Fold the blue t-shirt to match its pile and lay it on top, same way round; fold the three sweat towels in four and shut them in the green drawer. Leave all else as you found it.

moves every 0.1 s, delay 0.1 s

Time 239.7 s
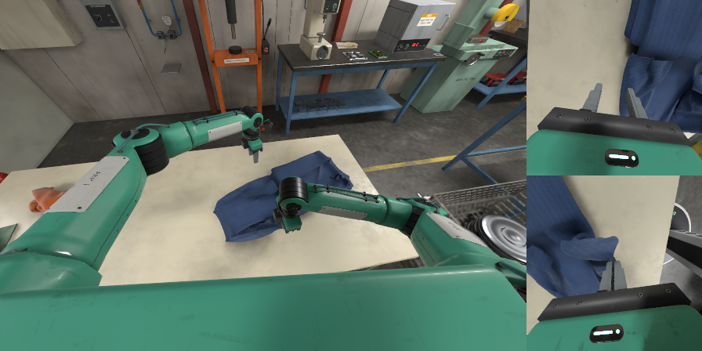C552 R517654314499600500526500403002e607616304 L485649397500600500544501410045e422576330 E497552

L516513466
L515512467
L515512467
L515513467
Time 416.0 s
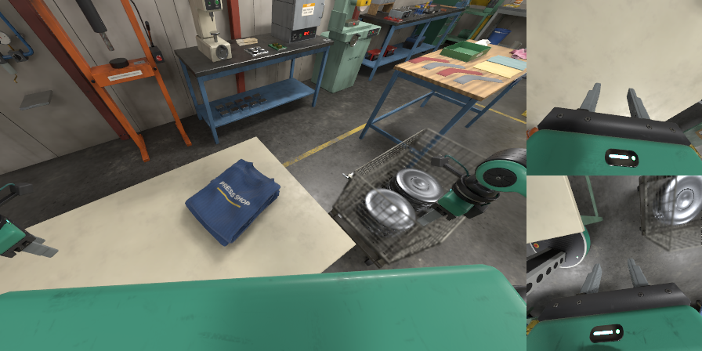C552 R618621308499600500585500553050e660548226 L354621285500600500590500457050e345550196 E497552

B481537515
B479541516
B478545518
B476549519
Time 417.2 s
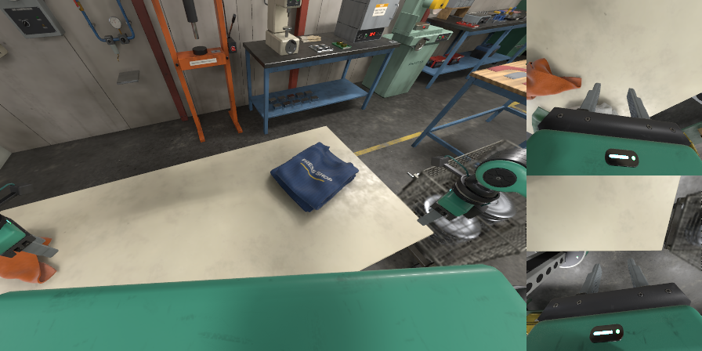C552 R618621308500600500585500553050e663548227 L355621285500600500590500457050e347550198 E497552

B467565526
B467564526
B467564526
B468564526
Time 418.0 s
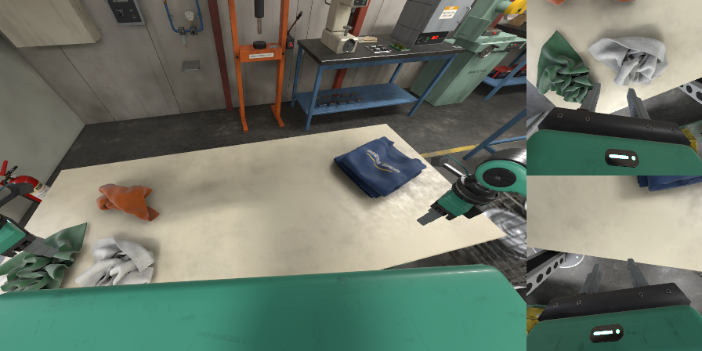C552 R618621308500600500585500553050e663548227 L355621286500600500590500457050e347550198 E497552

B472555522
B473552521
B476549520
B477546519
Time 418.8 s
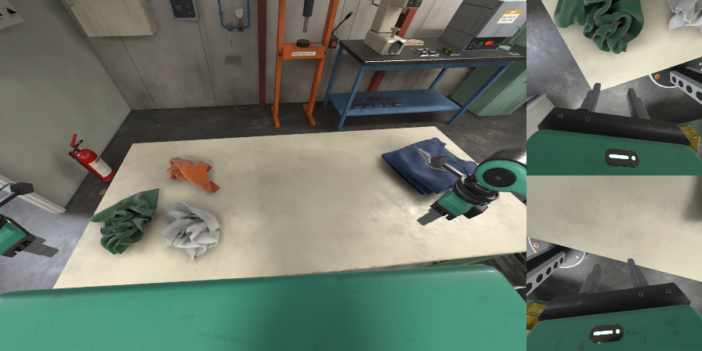C552 R618621308500600500585500553050e661548227 L355621286500600500590500457050e346550197 E497552

B488525510
B490521509
B492517507
B494511504
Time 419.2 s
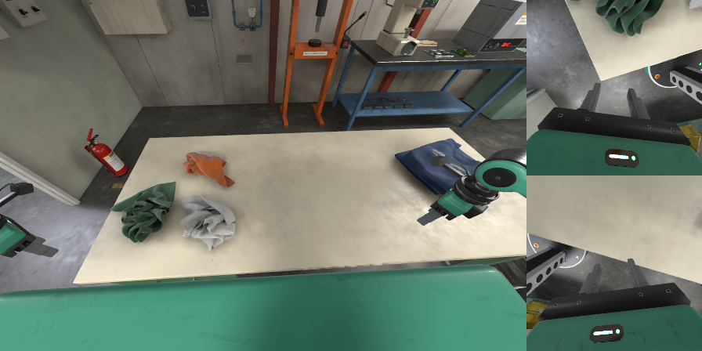C552 R618621308500600500585500553050e660548227 L355621286500600500590500457050e345550196 E497552

B497506502
hold
hold
hold
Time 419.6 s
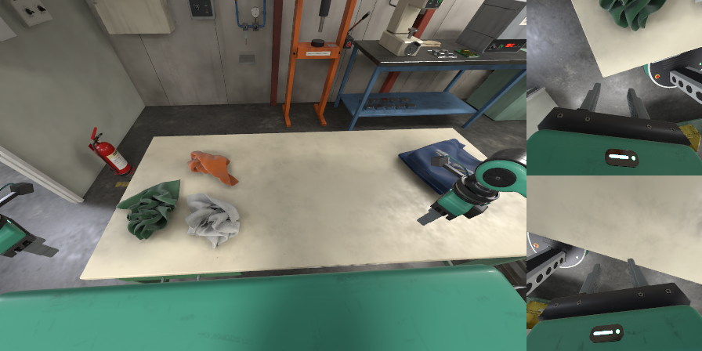C552 R618621308500600500585500553050e659548227 L355621286500600500590500457050e344550195 E497552

hold
hold
E501500
E514502
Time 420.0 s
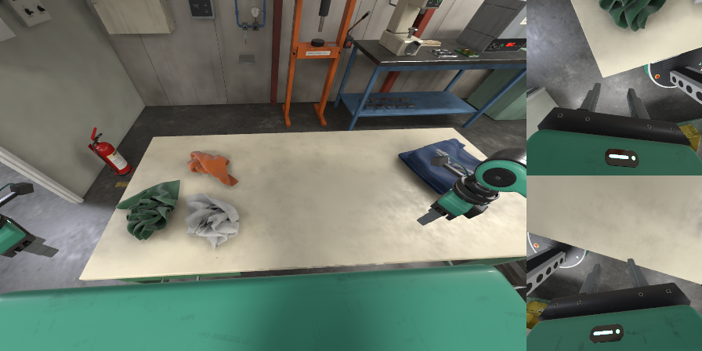C552 R618621308500600500585500553050e659548227 L354621286500600500590500457050e343550195 E497552

E540506
E565509
E575511
E562509
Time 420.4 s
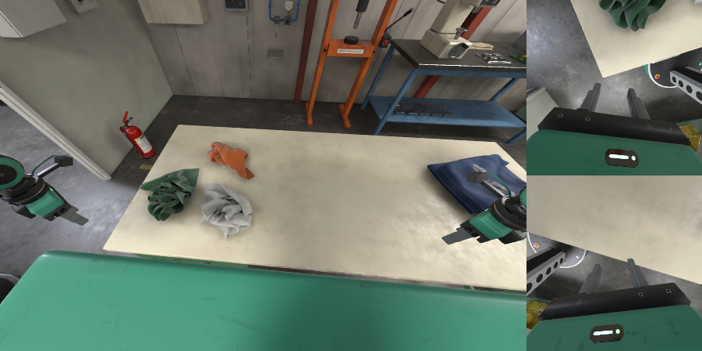C553 R630621286500600500593500537050e655547198 L366620311500600500581500442050e339549223 E507553

hold
hold
hold
hold
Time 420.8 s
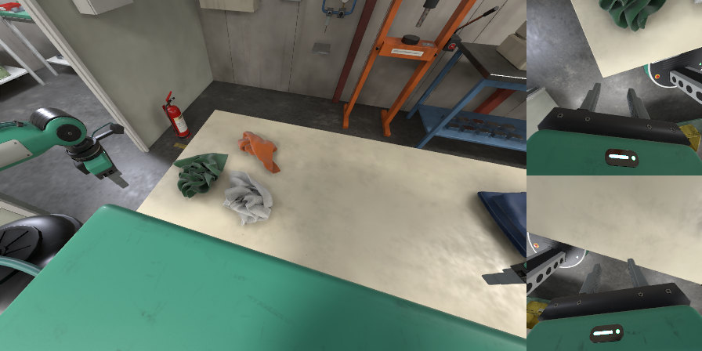C555 R637620263500600500598500521050e647547173 L381620332500600500570500429050e340549251 E517554

hold
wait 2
L515502509500506500497
L530505519500511500500
L536507523500513500500
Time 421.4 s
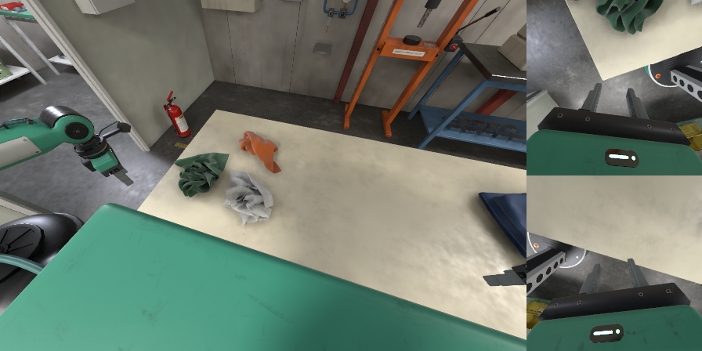C555 R637620263500600500598500520050e647547173 L386621336500600500566500424047e340549255 E517554

L535508523500513500500
L535507522500513500500
L535506521500513499500
L535506521501513499500
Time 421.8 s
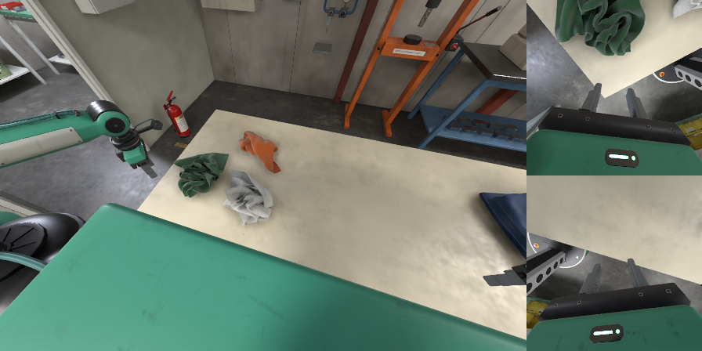C555 R637620263500600500598500520050e647547172 L401624346500600499549500413047e341552274 E517554

L535506522501514500500
L535506523500514500500
L535506522500513500500
L535506522501513499500
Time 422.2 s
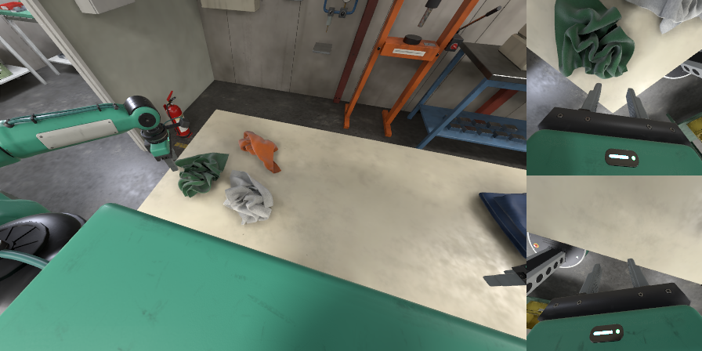C555 R637620263500600500598500520050e647547172 L417627356500600499530499405047e347557294 E517554

L534507521501513499500e521507538
L533512518500512500500e523507537
L532517515500511500500e522507533
L531522511500511500500e523511530
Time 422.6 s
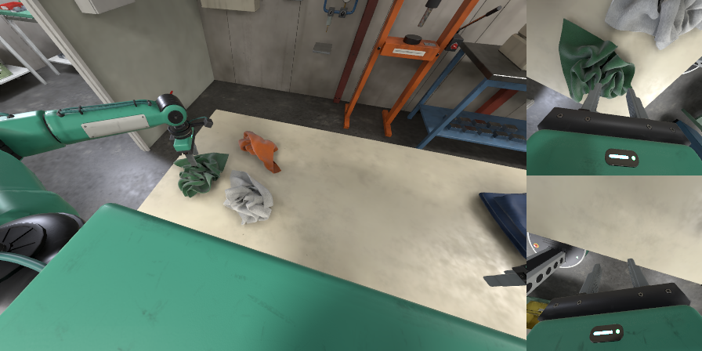C555 R637620263500600500598500520050e647547172 L432632365500600499511499401047e356560311 E517554

L530525509501510500500e523513527
L530527507501510499500
L530528507500510499500
L530528507500510500500
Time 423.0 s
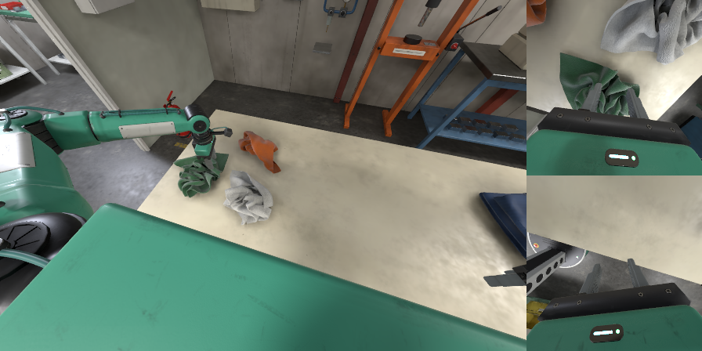C555 R637620263500600500598500520050e647547171 L446643370500600500495500400047e366566323 E517554

L529527508501510500500
L529527508501510499500
L528525507500509499500
L517515503500506500500
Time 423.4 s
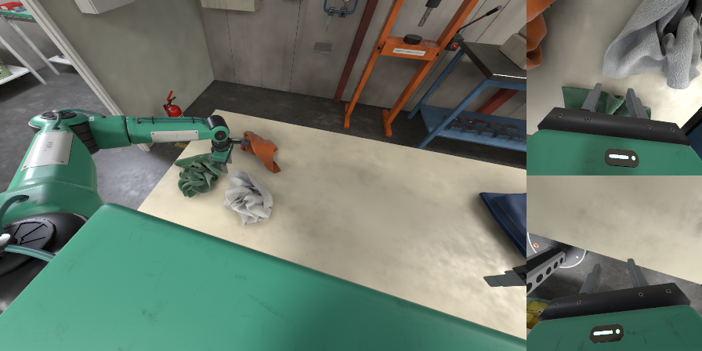C555 R637620263500600500598500520050e646547171 L459656374500600500480500402047e378573333 E517554

hold
hold
hold
L499499500
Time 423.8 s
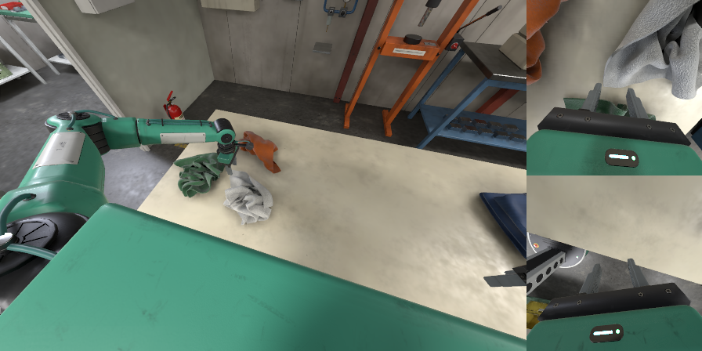C555 R637620262500600500598500520050e646547171 L462658374500600500476500403047e382575335 E517554

hold
L500499501
L499499501
hold
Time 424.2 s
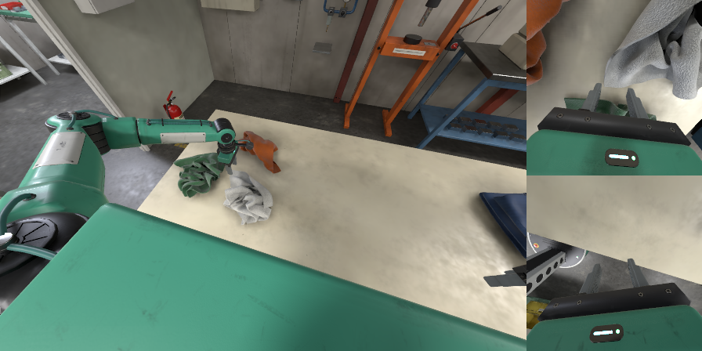C555 R637620263500600500598500520050e646547171 L462658375500600500476500403047e382575335 E517554

hold
hold
L501517500e506505503
L503531500e512511505
L502523500
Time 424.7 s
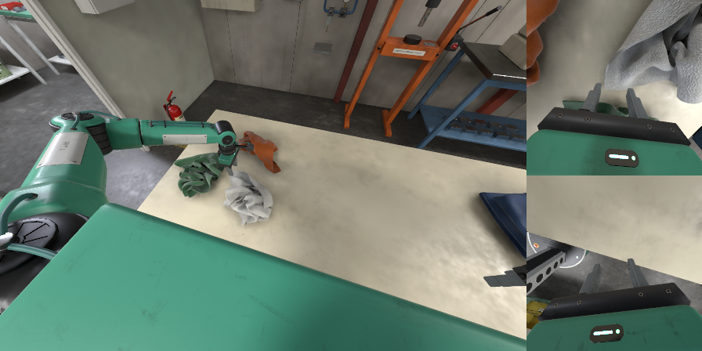C555 R637620263500600500598500520050e646547171 L462663375500600500476500403047e383576336 E517554

hold
hold
hold
L499499499
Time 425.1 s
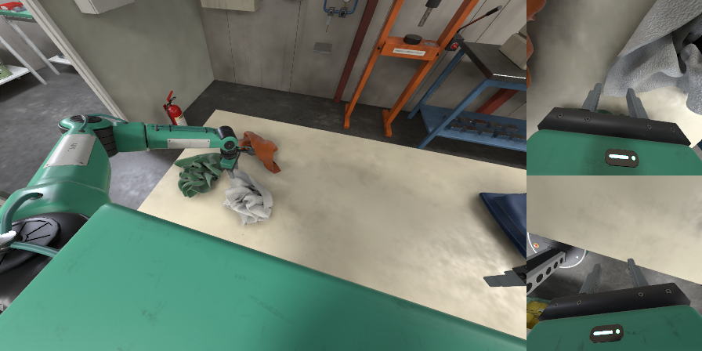C555 R637620262500600500598500520050e646547171 L463667375500600500476500403047e385578336 E517554

hold
L499500499
hold
L499499498
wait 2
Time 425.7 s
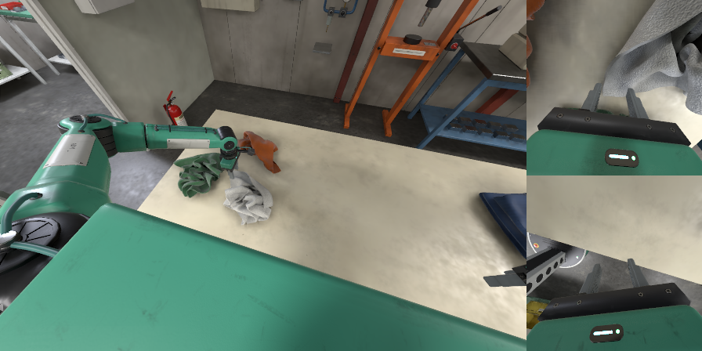C555 R637620263500600500598500520050e646547171 L463667375500600500476500403047e385578336 E517554

hold
L499502500
L499504500
L500505499
L500505499
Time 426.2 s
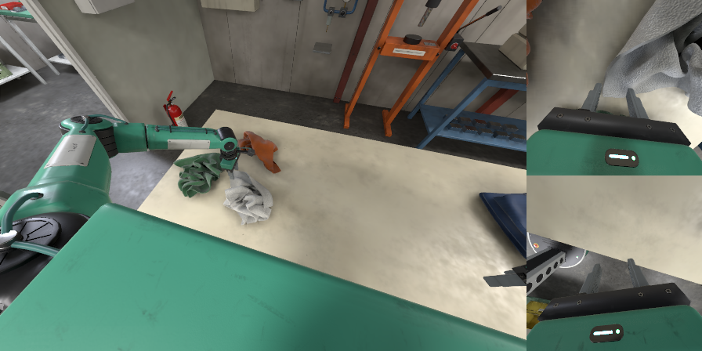C555 R637620263500600500598500520050e646547171 L463669375500600500476500403047e385579336 E517554

L499505499
L499504499
hold
hold
L499501499500500500497
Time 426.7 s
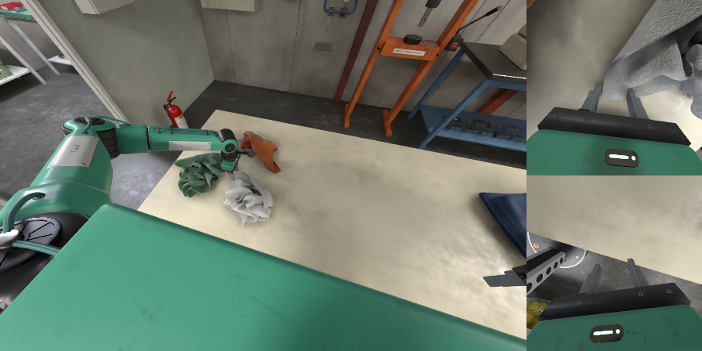C555 R637620263500600500598500520050e646547171 L463670375500600500476500403047e386580337 E517554

hold
L499502499501500500497
hold
L499501499500500500497
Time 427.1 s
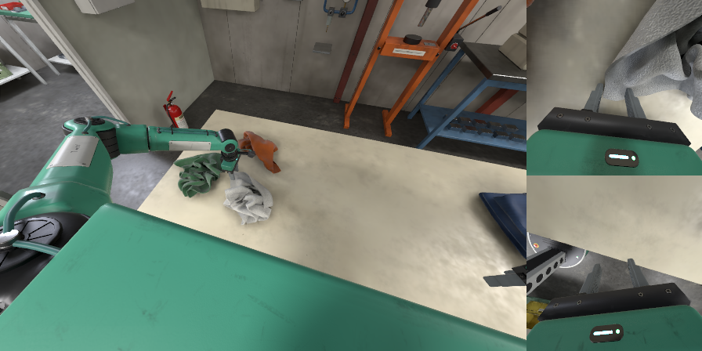C555 R637620263500600500598500520050e646547171 L463671375500600500476500403042e386580337 E517554

hold
L499502500500500499497
hold
L498501500501500500497
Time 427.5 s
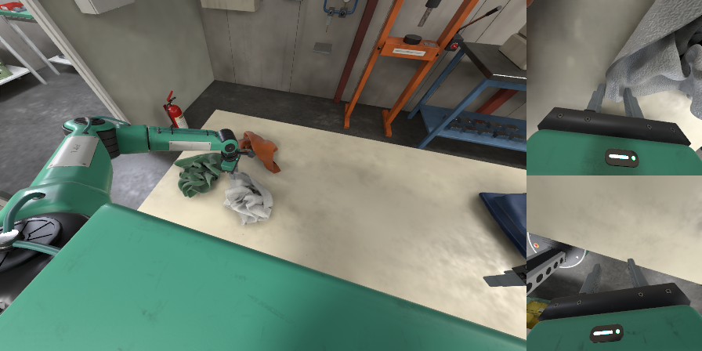C555 R637620263500600500598500520050e646547172 L463670375500600499476499403036e386580337 E517554

hold
L499502500500500500497
hold
L499501499501500500497
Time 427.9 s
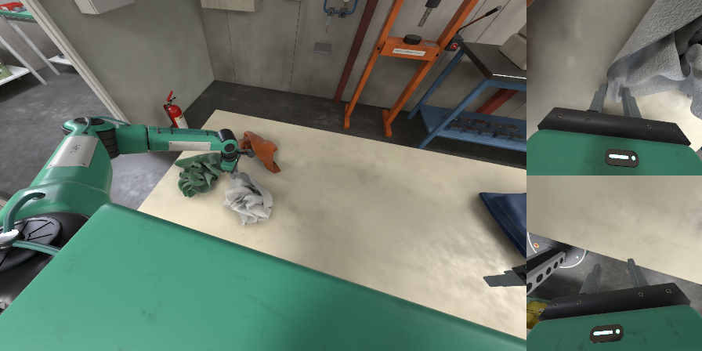C555 R637620263500600500598500520050e646547172 L463670375500600499476500403031e386580337 E517554

hold
L499502500500500500497
hold
L499501500500500500497
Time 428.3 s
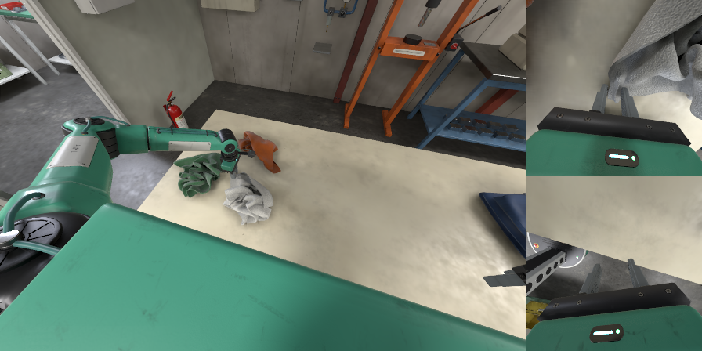C555 R637620263500600500598500520050e646547172 L463670375500600500476500403025e386580337 E517554

hold
L499502500501500500497
hold
L498501499500500500497
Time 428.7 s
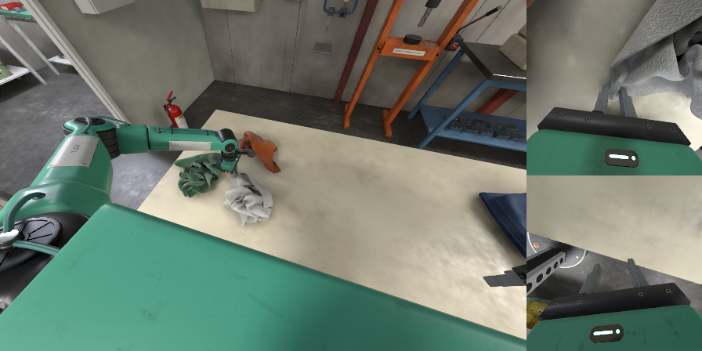C555 R637620263500600500598500520050e646547172 L463670375500600500476500403020e386580337 E517554

hold
L499502500501500499497
hold
L498502499500500500500
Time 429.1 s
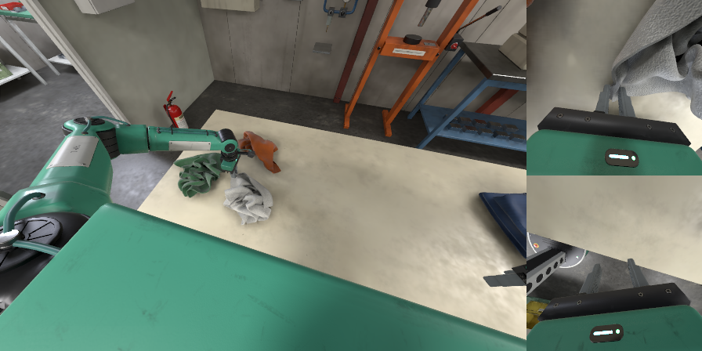C555 R637620263500600500598500520050e646547172 L463670375500600500476500403017e385580336 E517554

L498502499
L498502498
L498502497
L498502497
